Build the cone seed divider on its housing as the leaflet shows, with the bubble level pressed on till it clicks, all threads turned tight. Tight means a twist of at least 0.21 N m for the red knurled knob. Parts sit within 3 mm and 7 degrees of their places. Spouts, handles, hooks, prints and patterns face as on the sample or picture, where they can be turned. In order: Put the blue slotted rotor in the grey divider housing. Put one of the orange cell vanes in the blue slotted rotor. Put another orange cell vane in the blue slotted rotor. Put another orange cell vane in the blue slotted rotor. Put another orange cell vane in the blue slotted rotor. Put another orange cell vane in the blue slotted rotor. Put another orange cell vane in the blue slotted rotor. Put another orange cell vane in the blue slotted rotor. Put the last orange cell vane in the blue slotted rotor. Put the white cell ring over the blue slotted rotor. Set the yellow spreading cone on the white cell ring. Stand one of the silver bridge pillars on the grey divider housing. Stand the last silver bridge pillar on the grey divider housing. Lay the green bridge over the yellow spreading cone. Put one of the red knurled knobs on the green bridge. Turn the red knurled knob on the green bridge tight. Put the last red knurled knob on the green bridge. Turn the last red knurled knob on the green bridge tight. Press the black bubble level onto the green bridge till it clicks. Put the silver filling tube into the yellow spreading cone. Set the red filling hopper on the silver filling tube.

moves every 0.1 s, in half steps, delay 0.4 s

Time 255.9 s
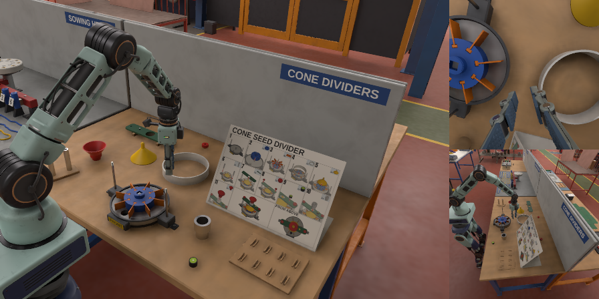C532 R459691534499600500506500600028e436564470

R503528510502508499500
R501518502
R501506502500500500500
R500500500
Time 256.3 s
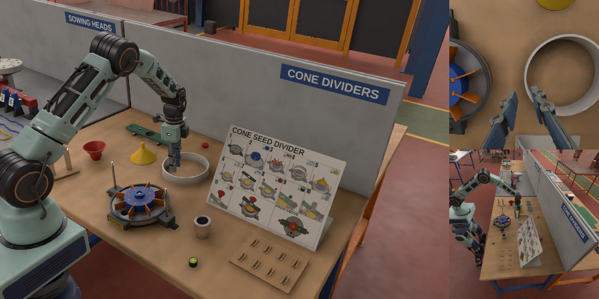C532 R463694542500600500530500595028e436571477

hold
R500500500
R500508500
R500518500
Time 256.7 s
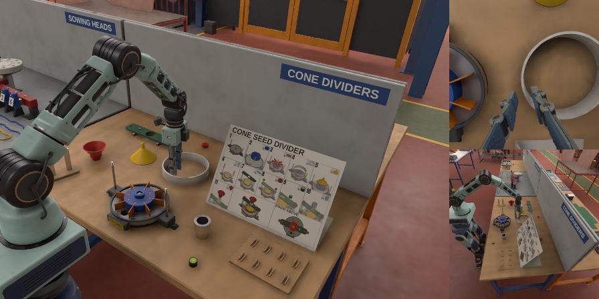C532 R463698543500600500532500595028e437574479

R499532498
R499542498
R498544501
R500538500
R500528500
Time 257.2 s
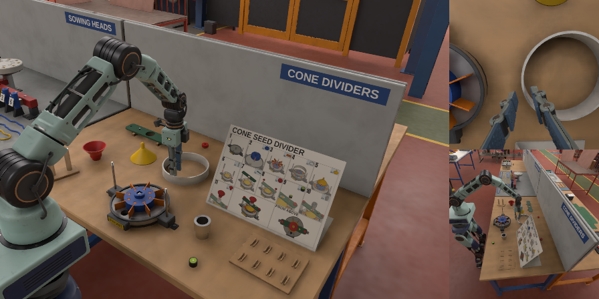C532 R463700543500600500532500595028e437576480

R500516500
R500508500
hold
hold
